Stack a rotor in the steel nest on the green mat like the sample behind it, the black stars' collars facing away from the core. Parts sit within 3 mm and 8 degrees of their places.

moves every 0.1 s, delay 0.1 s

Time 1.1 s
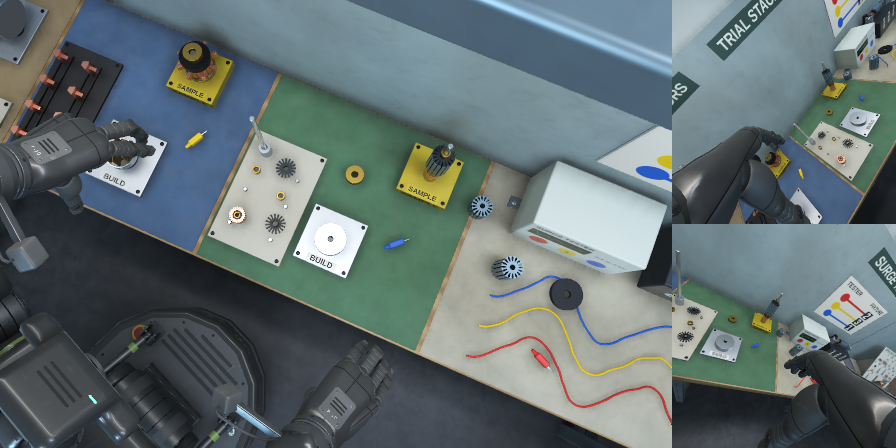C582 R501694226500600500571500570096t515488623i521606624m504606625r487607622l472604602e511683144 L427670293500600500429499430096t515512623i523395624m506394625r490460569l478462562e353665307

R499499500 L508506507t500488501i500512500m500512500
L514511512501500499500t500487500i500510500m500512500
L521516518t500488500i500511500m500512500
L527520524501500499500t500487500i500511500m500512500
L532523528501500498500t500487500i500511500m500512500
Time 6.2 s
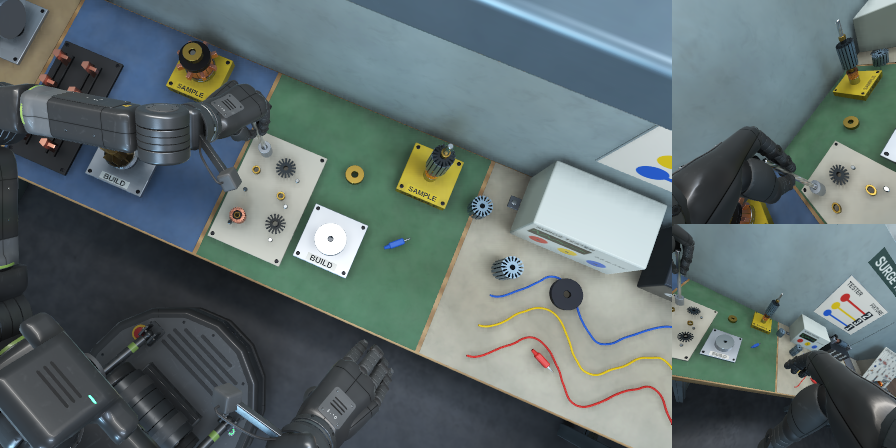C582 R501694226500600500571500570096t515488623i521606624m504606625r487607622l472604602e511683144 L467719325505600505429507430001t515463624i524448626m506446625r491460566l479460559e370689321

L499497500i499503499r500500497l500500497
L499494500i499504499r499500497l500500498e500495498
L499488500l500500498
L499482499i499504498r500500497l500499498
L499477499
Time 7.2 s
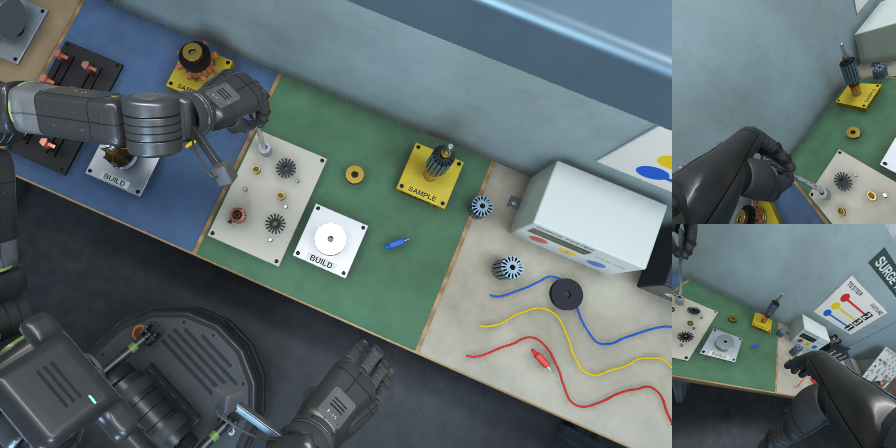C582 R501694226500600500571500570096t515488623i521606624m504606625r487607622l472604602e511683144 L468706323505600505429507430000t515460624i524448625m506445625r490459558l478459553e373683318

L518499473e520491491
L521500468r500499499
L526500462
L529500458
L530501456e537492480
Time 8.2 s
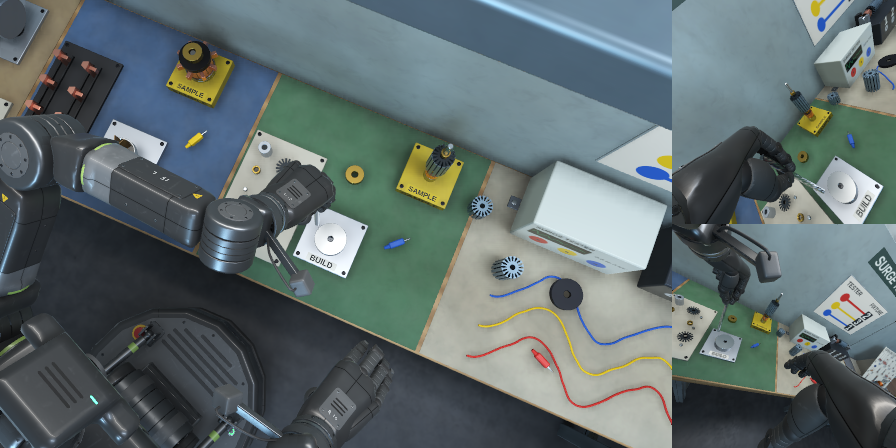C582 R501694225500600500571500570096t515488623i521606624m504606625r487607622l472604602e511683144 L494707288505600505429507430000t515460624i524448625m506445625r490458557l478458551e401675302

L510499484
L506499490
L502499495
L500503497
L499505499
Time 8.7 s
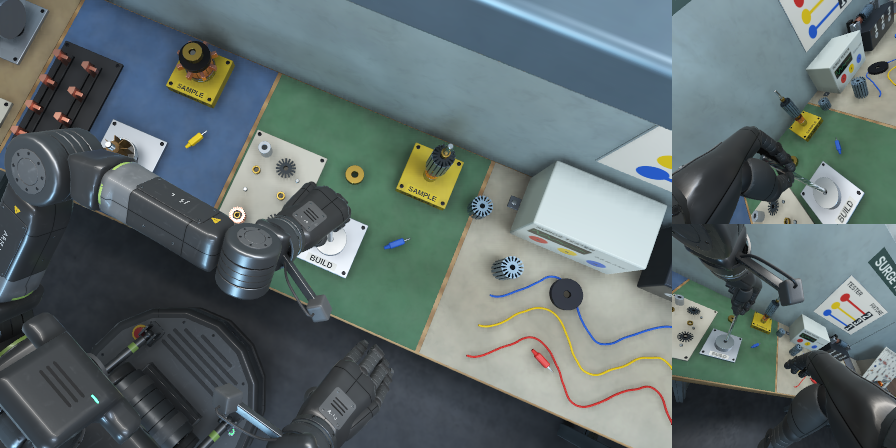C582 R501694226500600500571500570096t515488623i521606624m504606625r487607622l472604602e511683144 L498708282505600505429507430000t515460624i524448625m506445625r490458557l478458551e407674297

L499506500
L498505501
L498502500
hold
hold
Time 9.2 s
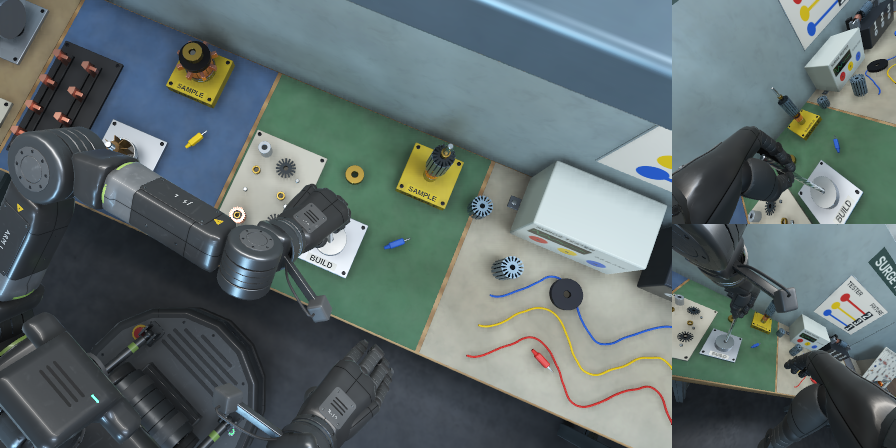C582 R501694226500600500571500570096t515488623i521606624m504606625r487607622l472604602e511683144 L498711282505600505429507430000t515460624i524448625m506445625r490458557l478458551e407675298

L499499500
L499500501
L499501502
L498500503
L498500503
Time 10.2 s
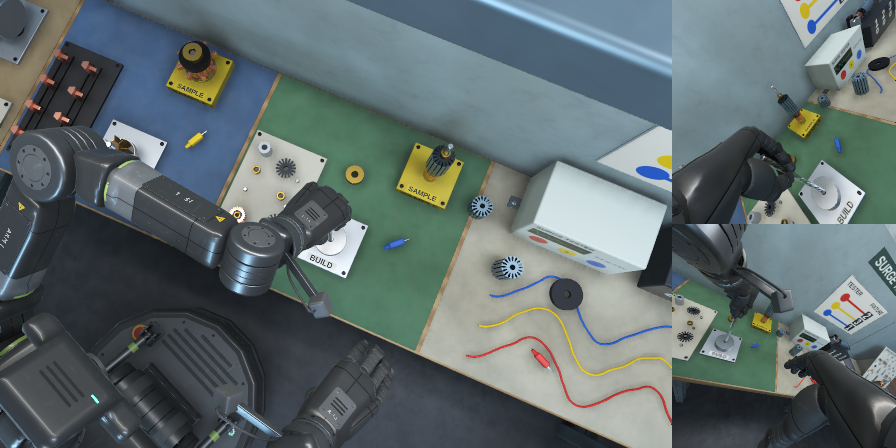C582 R501694226500600500571500570096t515488623i521606624m504606625r487607622l472604602e511683144 L499712283505600505429507430000t515460624i524448625m506445625r490458557l478458551e407676299

L498502500
L499504500
L499505500
L499505500
L498503500
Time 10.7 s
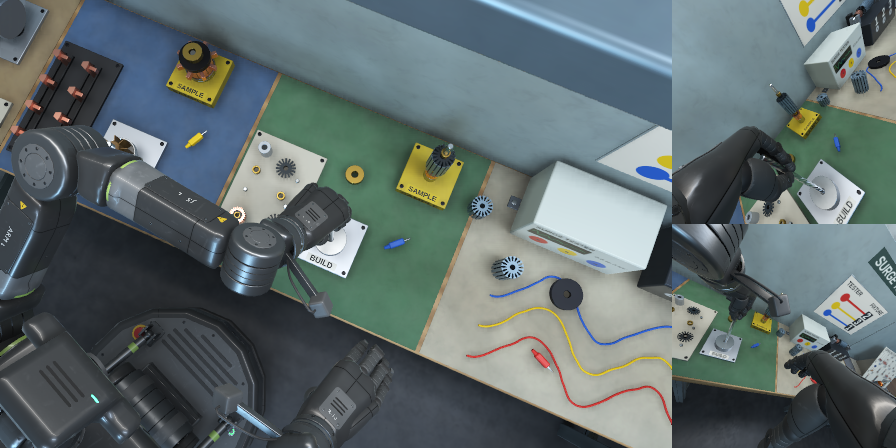C582 R501694226500600500571500570096t515488623i521606624m504606625r487607622l472604602e511683144 L499714283505600505429507430000t515460624i524448625m506445625r490458557l478458551e407677299

hold
hold
hold
L498499499501500500500
L498500498502500499500
L497501496503500499500
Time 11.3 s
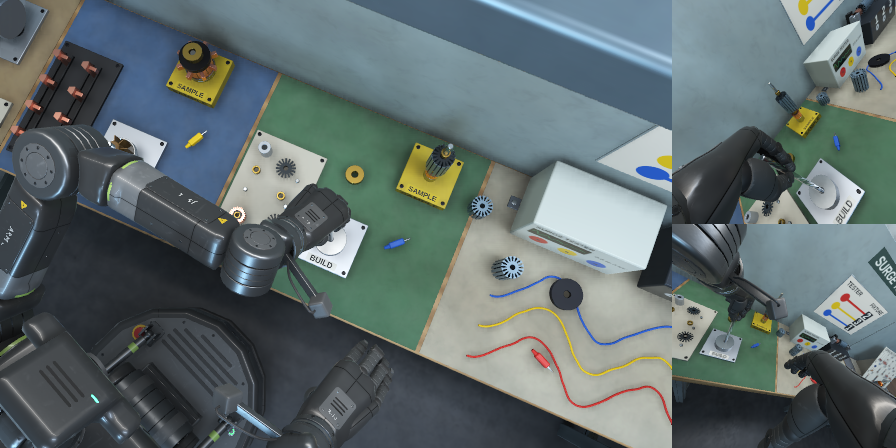C582 R501694226500600500571500570096t515488623i521606624m504606625r487607622l472604602e511683144 L498715283505600506429508430000t515460624i524448625m506445625r490458557l478458551e407678299

L497502494504500498500
L497503495504500498500
L497504496503500499500
L498504499
L499505499
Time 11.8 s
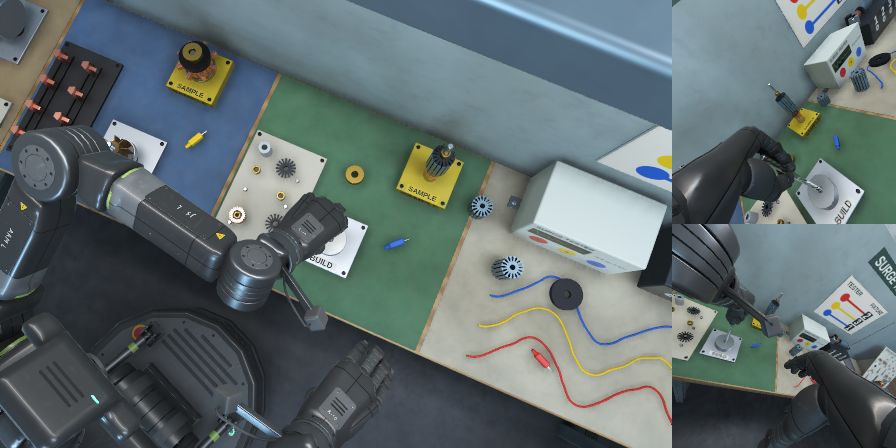C582 R501694226500600500571500570096t515488623i521606624m504606625r487607622l472604602e511683144 L498717281508599511429513431000t515460624i524448625m506445625r490458557l478458551e407677299

L499503500
hold
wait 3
Lt500495498i499502499m500502498r500500501l501501501
Lt500502500i500495501m501497500r500501502l501502503
Lt500510501i500488501m501491500r500502506l500501504
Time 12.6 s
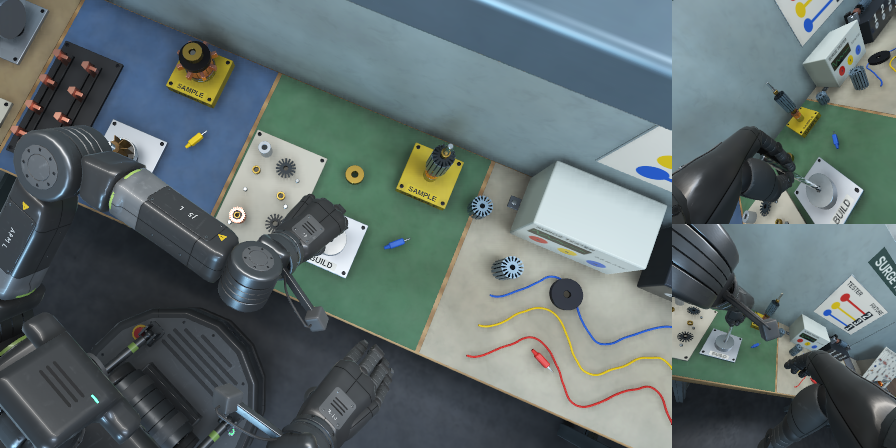C582 R501694226500600500571500570096t515488623i521606624m504606625r487607622l472604602e511683144 L498719281507599511429513431000t515460624i524448625m506445625r490458557l478459552e407678299

Lt500513501i501487501m501489500r500501504l500501506
Li500488500m500491500l500501504
Lt500505500i500495499m500496500r500500502l500500502
Ll500500502
Li500501500r500500502
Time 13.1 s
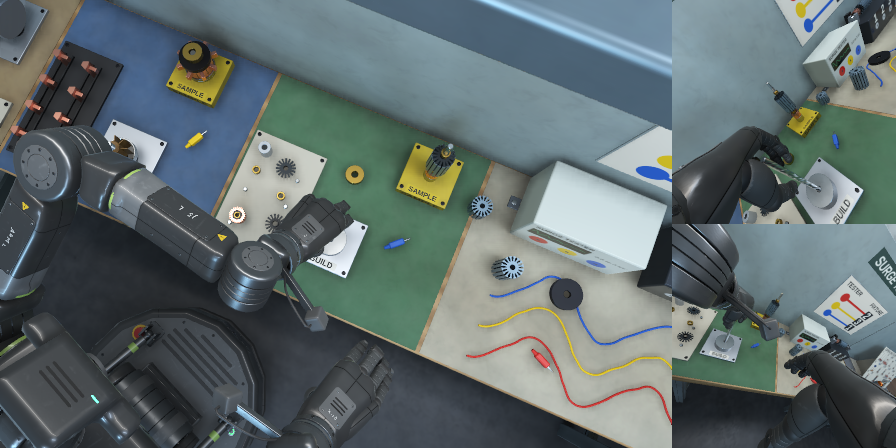C582 R501694226500600500571500570096t515488623i521606624m504606625r487607622l472604602e511683144 L498719281507599511429513431024t515472624i524433626m506433625r490459562l478460558e407678299

L497498501r500500502
L496495502r500500502
L492491506
L487488512e486495507
L482490515499501500500t500506500i500494500m500495500e481497512
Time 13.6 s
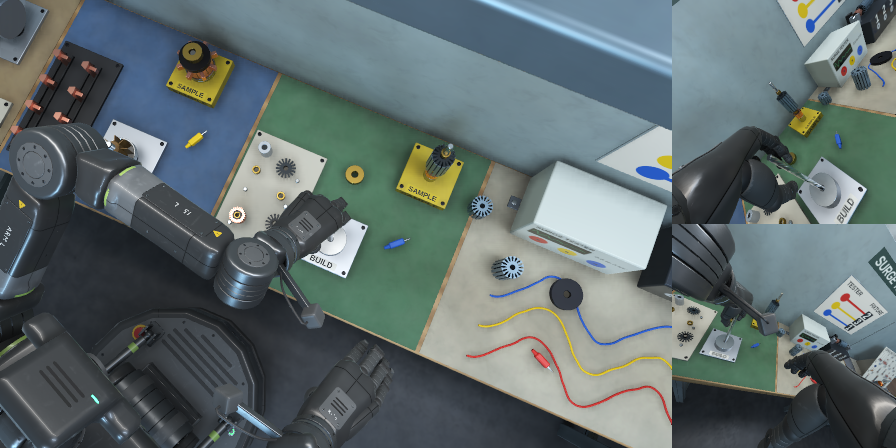C582 R501694225500600500571500570096t515488623i521606624m504606625r487607622l472604602e511683144 L496717283507599511429513431024t515473624i524434626m506433625r490459565l478460559e406677300

L481494514498504500500t500509500i500491500m500491500e479502516
L481501511497507500500e478507519
L481507508495509500500m500496500e477512521
L480511506494512500500e474516523
L477514507492514500500e471521525
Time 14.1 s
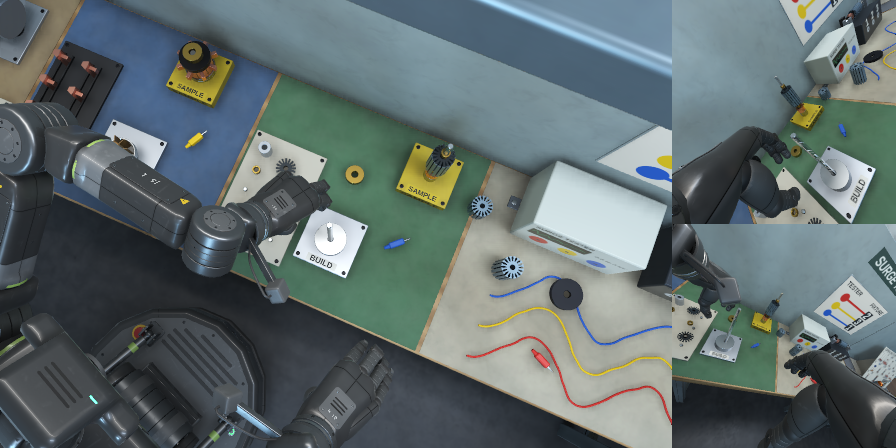C582 R501694226500600500571500570096t515488623i521606624m504606625r487607622l472604602e511683144 L487717288508600505422510438042t515481624i524425626m506425625r490459565l478460559e395678308

L476514508492516499500e466523525
L474515508491517499500
L474517508491517500500
L475516507491517500500
L475516507491517500500
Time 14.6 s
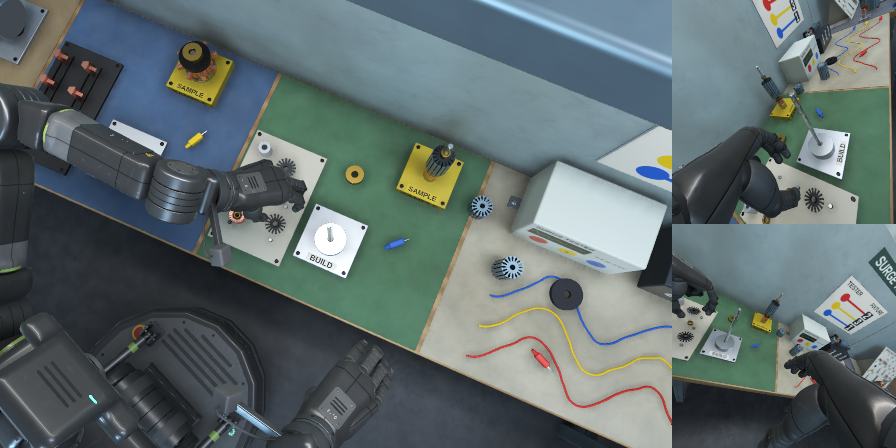C582 R501694226500600500571500570096t515488623i521606624m504606625r487607622l472604602e511683144 L475725292508599488408503461042t515481624i524425626m506425625r490459565l478460559e379690320

L475517507491517500500
L475516508492517499500
L476516507492516499500
L477515507492515500500
L480513506492514500500
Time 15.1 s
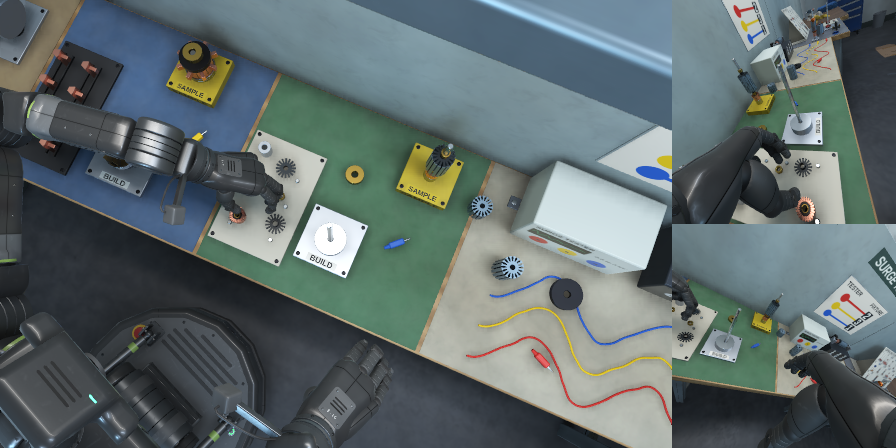C582 R501694226500600500571500570096t515488623i521606624m504606625r487607622l472604602e511683144 L464733295504596474401500487042t515481624i524425626m506425625r490459565l478460559e364704326

L483511505494512500500
L486509504495510500500
L489506503497507499500
L493504501498505500500
L496502500
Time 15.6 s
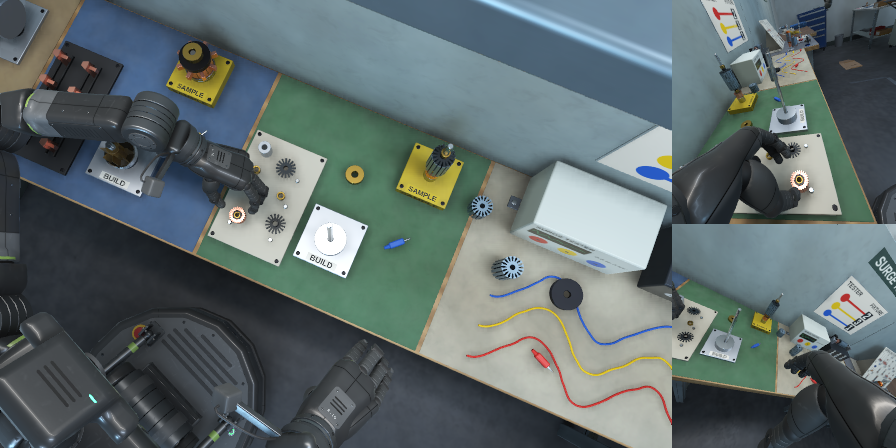C582 R501694226500600500571500570096t515488623i521606624m504606625r487607622l472604602e511683144 L455739297498593463400501507042t515481624i524425626m506425625r490459565l478460559e357712327

L498500500499501500500
hold
L499499500500500500500
hold
hold
L500501497e501497500
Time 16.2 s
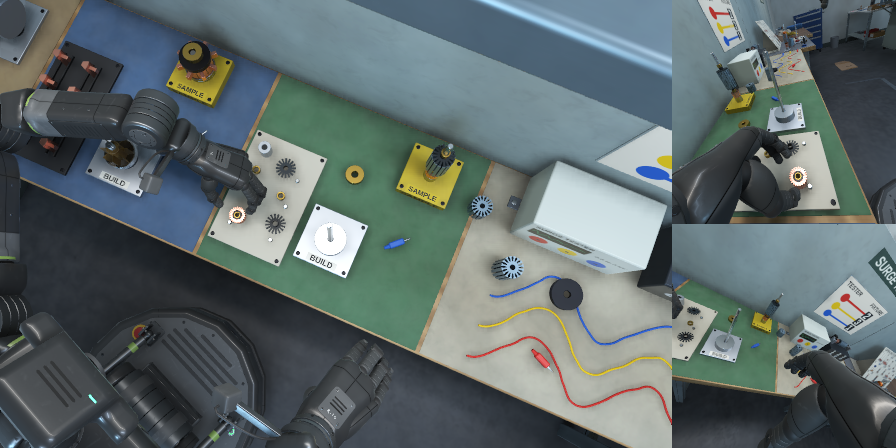C582 R501694226500600500571500570096t515488623i521606624m504606625r487607622l472604602e511683144 L455739297497593462400500509042t515481624i524425626m506425625r490459565l478460559e357713327

L499504495
L499509493
L499513492
L499515494
L499513497
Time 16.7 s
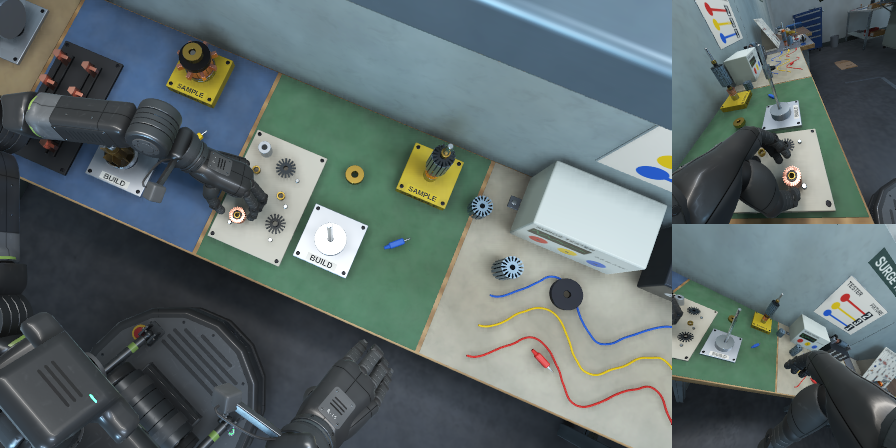C582 R501694226500600500571500570096t515488623i521606624m504606625r487607622l472604602e511683144 L455743295497593463400500509042t515481624i524425626m506425625r490459565l478460559e356714327

L499510499501500501500
L499507499
L500503499500500500500
hold
hold
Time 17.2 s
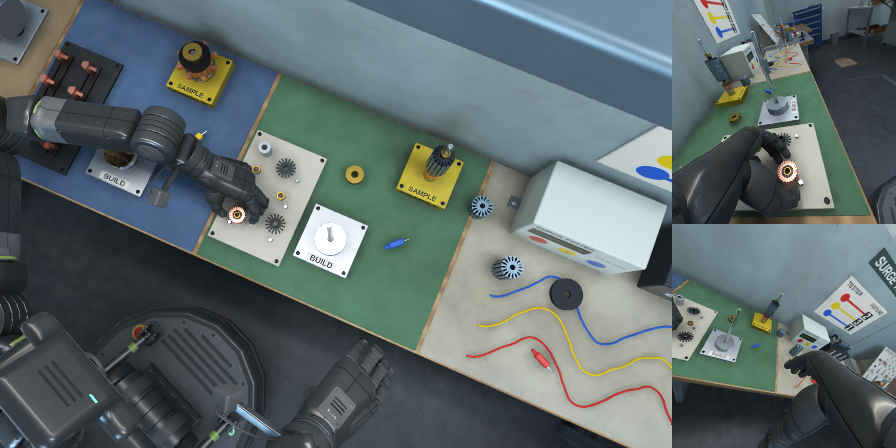C582 R501694226500600500571500570096t515488623i521606624m504606625r487607622l472604602e511683144 L455748294496593463400499509042t515481624i524425626m506425625r490459565l478460559e356716327

Lt500496500i500504500m500503500
Lt500494500i500506500m500505500
Li500506500m500505500
Lt500495500i500506500m500505500
Lt500496500i500506500m500505500
Lt500496500i500506500m500505500
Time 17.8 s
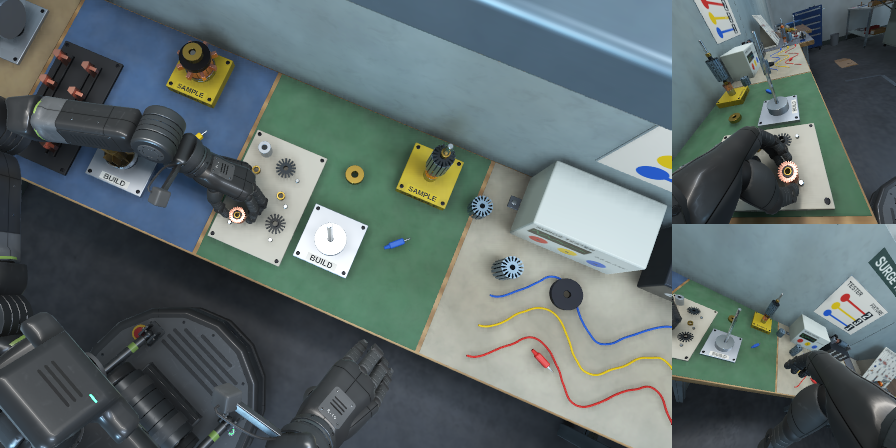C582 R501694226500600500571500570096t515488623i521606624m504606625r487607622l472604602e511683144 L455748294496593463400500509030t515476624i524432626m506430625r490459565l478460559e356716327

Lt500496500i500506500m500505500
Lt500501500i499501499m500505500
Li499500499m500505500
Lt500494499i499505499m500501499
Lt500489498i499506499r500500498l501500498
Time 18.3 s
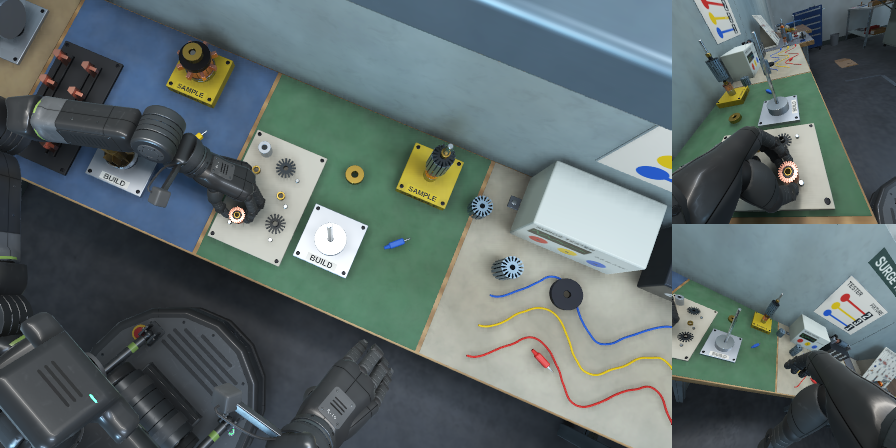C582 R501694226500600500571500570096t515488623i521606624m504606625r487607622l472604602e511683144 L455748294496593463400500509024t515475625i524436626m506437626r490459565l478460559e356716327

Lt500491498r500500497
L499498499l501500497
L499495499r500500497
L499490499t502493499m500502500l500500498
L501480500
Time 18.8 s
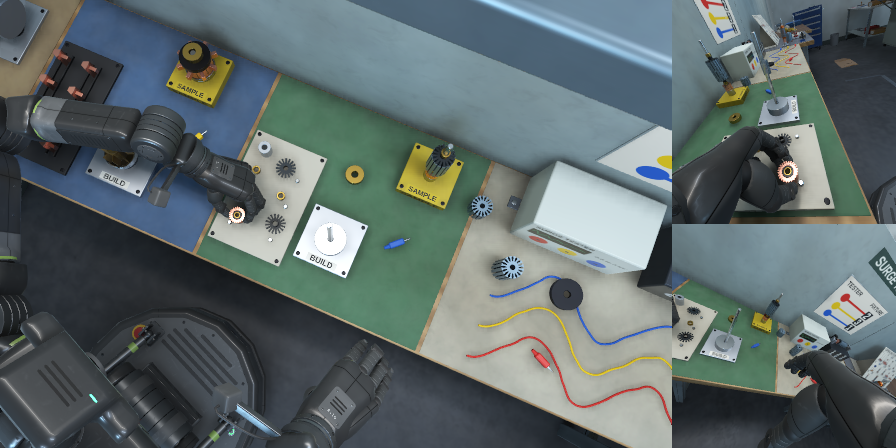C582 R501694226500600500571500570096t515488623i521606624m504606625r487607622l472604602e511683144 L455748294496593463400499509023t514473624i524436626m507436625r490459562l479460556e356716327

L503473499500499500500m500502499r499499498l500499498
L510468498500497500500e513483499
L517466497500494500500
L527464496500492500500t501492498r500499499l500500499
L534464495500490500500t501491498i499506499r500499499
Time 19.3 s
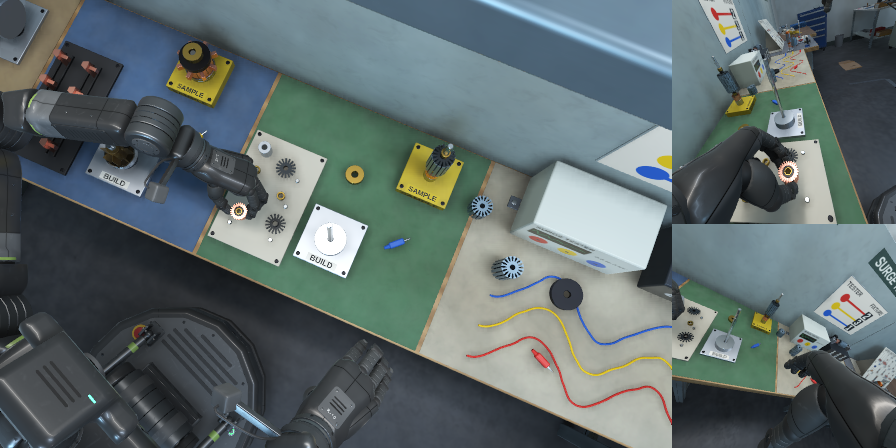C582 R501694226500600500571500570096t515488623i521606624m504606625r487607622l472604602e511683144 L459735294498593463400500505023t515474625i524436626m507436625r490459559l479459554e361709326

L538463495501488500500r500499498l500500499
L539461495501487499500e535472490
L539460494500487499500i499507498e537469486
L538461494500488500500
L535463495500489500500
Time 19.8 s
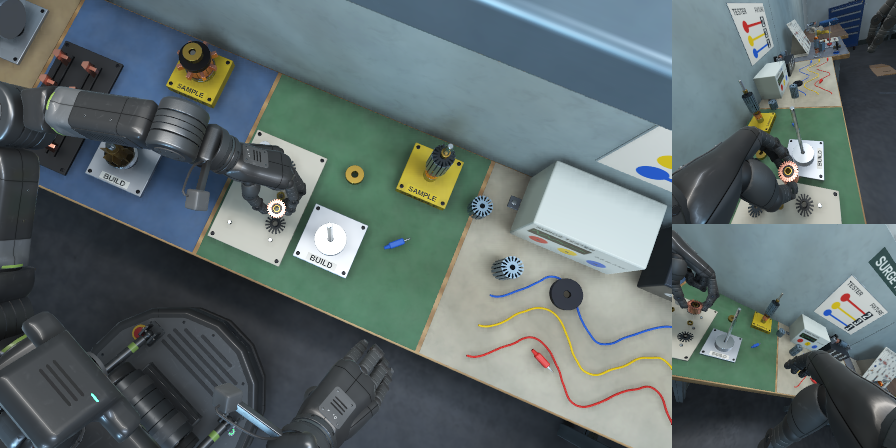C582 R501694226500600500571500570096t515488623i521606624m504606625r487607622l472604602e511684144 L476718292505593463401500487022t515473625i524436626m507436625r490458558l478459553e378696322

L531468495500490499500
L524475497500491499500
L519480497501493499500
L512486498
L507490499500498500500
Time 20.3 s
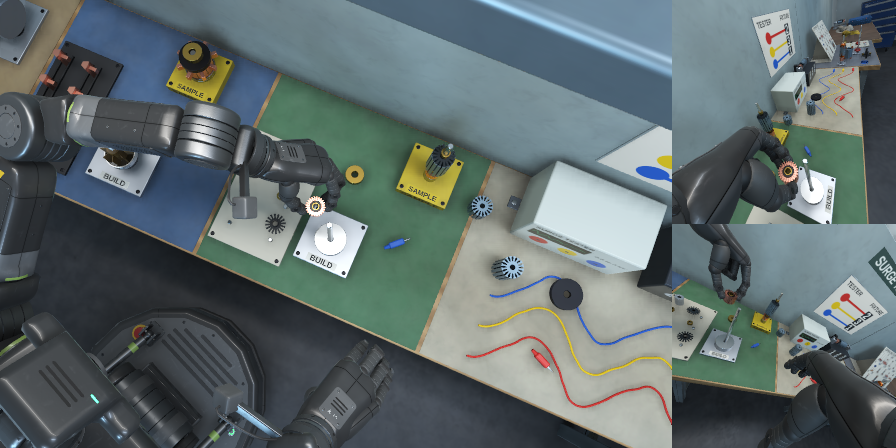C582 R501694226500600500571500570096t515488623i521606624m504606625r487607622l472604602e511683144 L493703289511593464405499469022t515473625i524436626m507436625r490458558l478459553e392686314

L502495500500498500500
hold
L498499500500500499500
hold
hold
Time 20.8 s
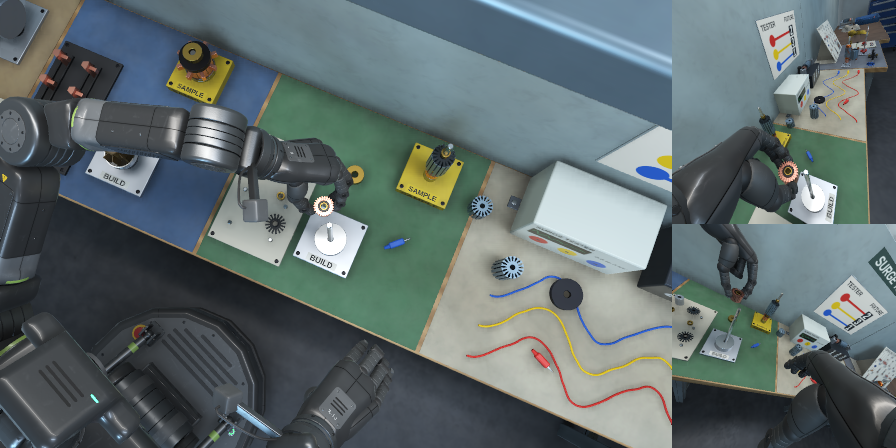C582 R501694226500600500571500570096t515488623i521606624m504606625r487607622l472604602e511683144 L496700289512593465406500466022t515473625i524436626m507436625r490458558l478459553e395684312

hold
L500499497
L501499493
L502499489
L503499487500500499500e504496496
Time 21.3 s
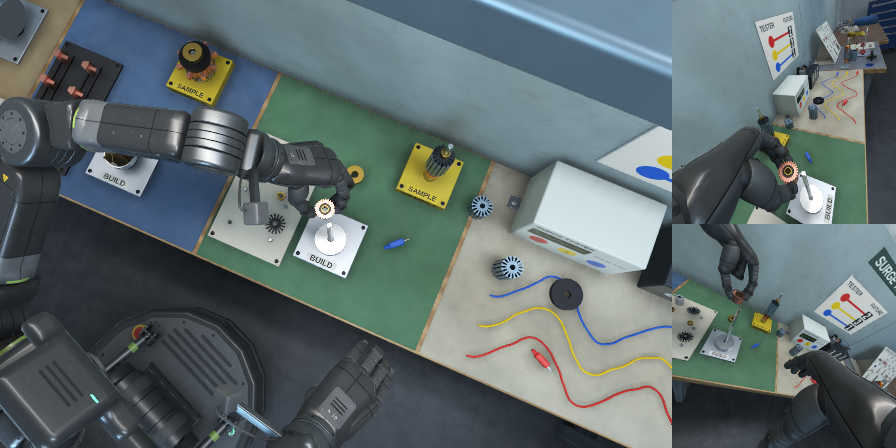C582 R501694226500600500571500570096t515488623i521606624m504606625r487607622l472604602e511683144 L496700288512593465406500466022t515473625i524436626m507436625r490458558l478459553e395684312

L503500488
L501500491
L500501495
L499502498
L499503500
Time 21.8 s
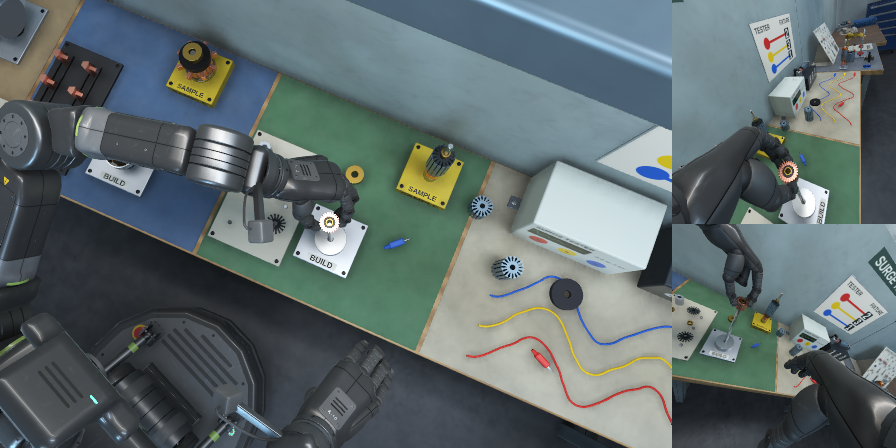C582 R501694226500600500571500570096t515488623i521606624m504606625r487607622l472604602e511683144 L498701283513593465406500466022t515473625i524436626m507436625r490458558l478459553e396683310

L498504501
L498504500t503492498m499501500l501499499
L498503500
L499501500
hold
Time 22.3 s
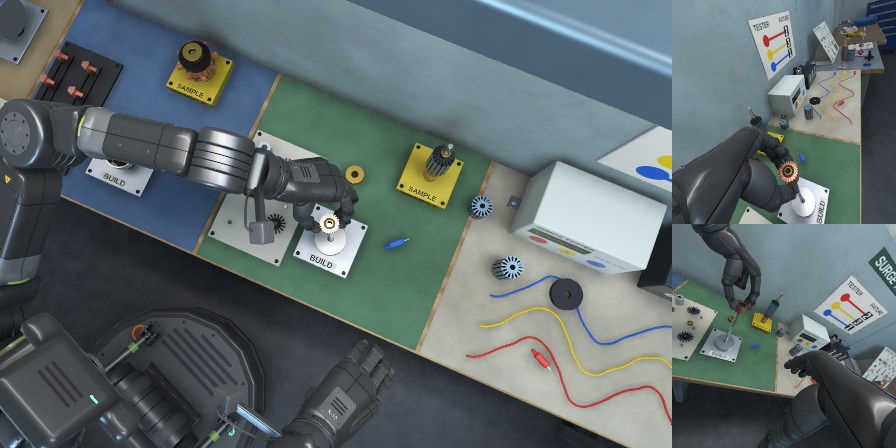C582 R501694226500600500571500570096t515488623i521606624m504606625r487607622l472604602e511683144 L498703283513593465406500466022t516474624i524436626m506436625r490458557l479458552e396684311

hold
hold
L498503500t500492498i499507498
L498508500
L498517500
L498525500
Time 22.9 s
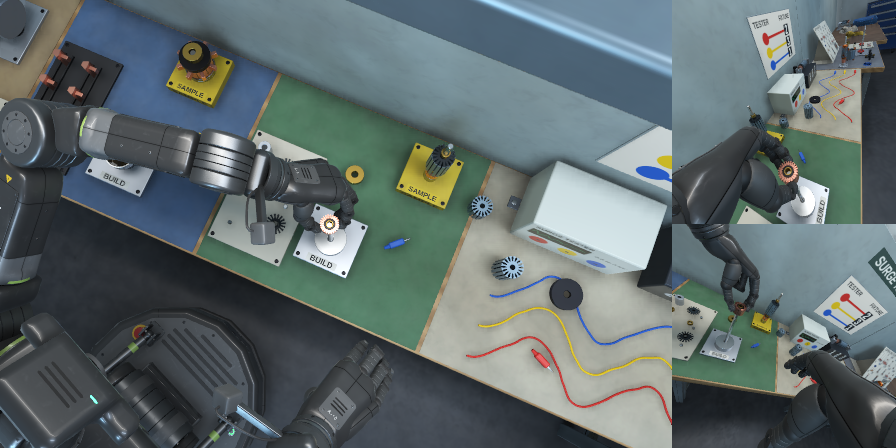C582 R501694226500600500571500570096t515488623i521606624m504606625r487607622l472604602e511683144 L498706283513593465406500466022t515474624i524436626m506436625r490458557l479458552e396685312

L499535500e497515508
L499541500e496515508
L498545500
L498546500
L498542500
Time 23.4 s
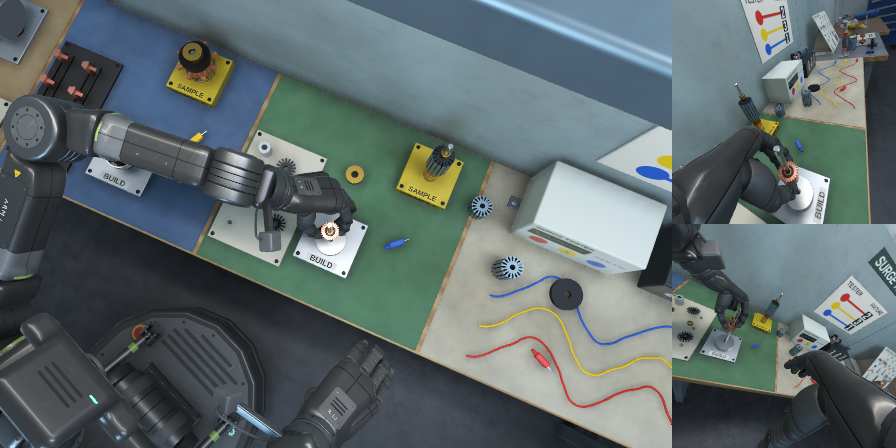C582 R501694226500600500571500570096t515488623i521606624m504606625r487607622l472604602e511683144 L498723283513593465406500466022t515474624i524436626m506436625r490458557l479458552e394692316

L498535499
L498525499
L499517500
L499511501e500504501
L499507500
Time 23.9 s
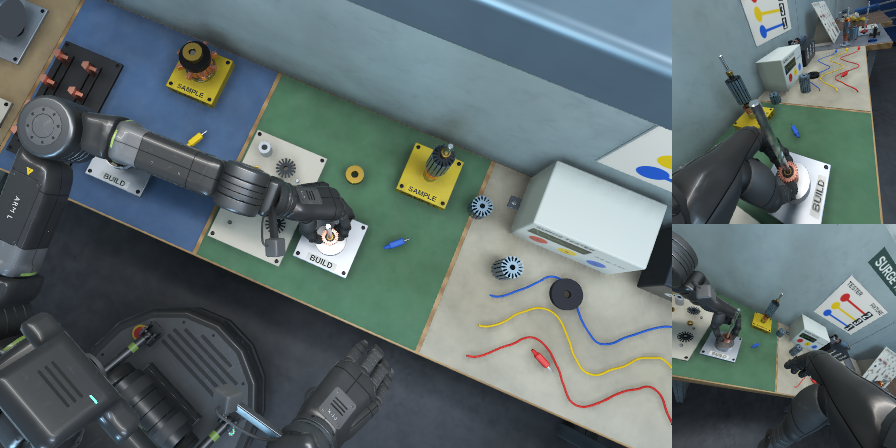C582 R501694226500600500571500570096t515488623i521606624m504606625r487607622l472604602e511683144 L498740283513593465406500466022t515474624i524436626m506436625r490458557l479458552e393701318

L499503500
hold
hold
hold
Lt501496499i500504499
Lt500501500i500501500m500501500
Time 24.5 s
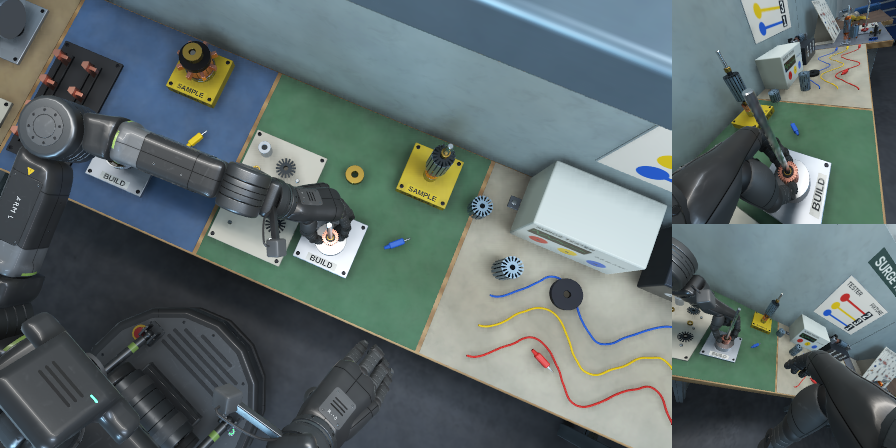C582 R501694226500600500571500570096t515488623i521606624m504606625r487607622l472604602e511683144 L498742283513593465406500466022t515474624i524436626m506436625r490458557l479458552e393701318

Li500499500m500499500
Lt500501500i500498500m500498500
Lt500502500i500497500m500497500
Lt500503500i500497500m500496500
Lt500507500i499490499m500491500r500501503l500501501
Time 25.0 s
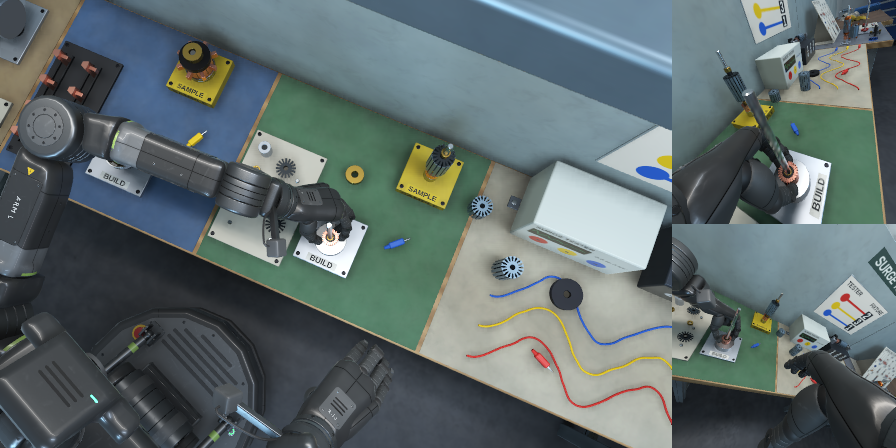C582 R501694226500600500571500570096t515488623i521606624m504606625r487607622l472604602e511683144 L498742283513593465406500466026t514476624i524435626m506435625r490458557l479458552e394701318

Lm500492500r500502504l500500503
Lt501503500r500503504l500501504
Li500498500r500502504
Lm501499500
Lr500500502l500500502
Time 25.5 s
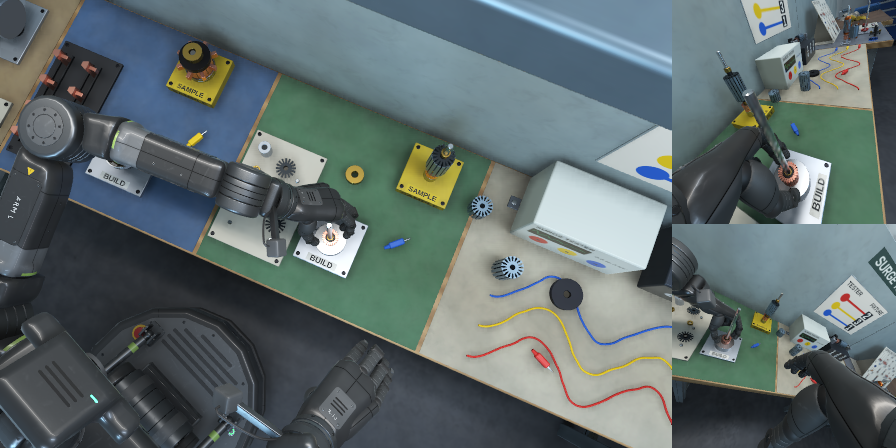C582 R501694226500600500571500570096t515488623i521606624m504606625r487607622l472604602e511683144 L498742283513593465406500466042t515482624i523425625m506425625r490461562l478459556e394701318

L498498501r500500502
L497495503l500500502
L496492507r500499501
L494489513r500499501l500501501
L490487520
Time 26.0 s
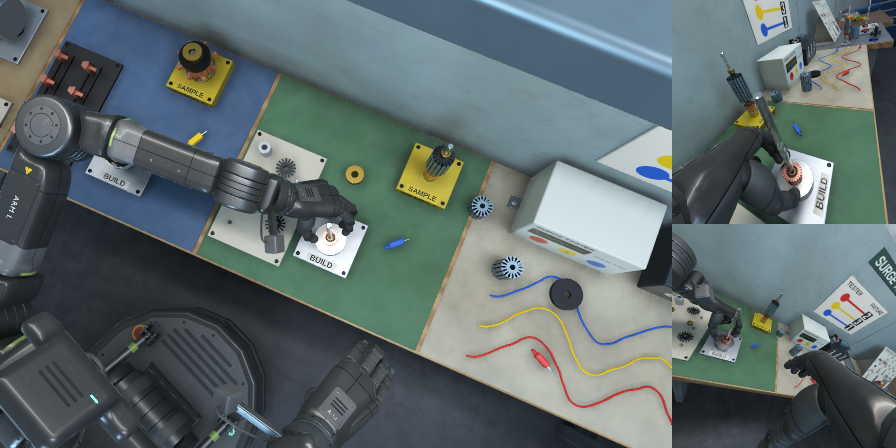C582 R501694226500600500571500570096t515488623i521606624m504606625r487607622l472604602e511683144 L497740285513593465406500466042t515482624i523424625m507425625r490460565l478460558e393701319

L486487526
L483489527l501501501
L483491523e482501506
L486493517e486499504
L491495511
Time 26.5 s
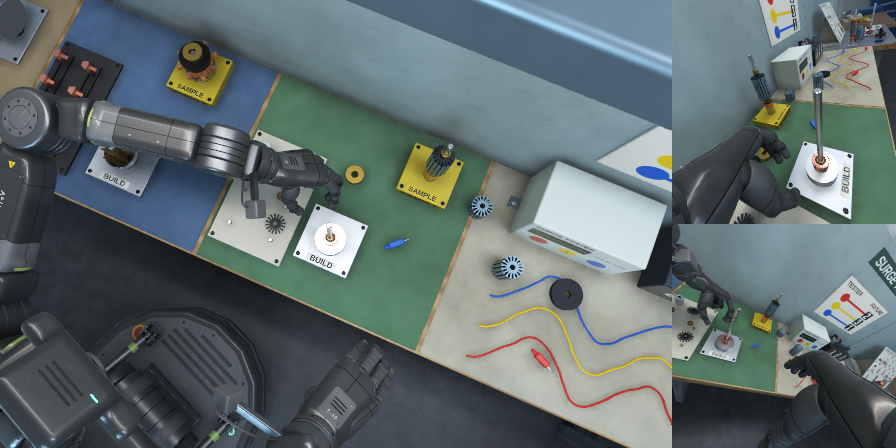C582 R501694226500600500571500570096t515488623i521606624m504606625r487607622l472604602e511683144 L491735297513593465406501466042t515482624i523424625m507425625r490460566l479461560e385701322

L495497505
L497499502
hold
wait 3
Lt500503501i500496501m499504498
Lt500512502i498486502m498517488
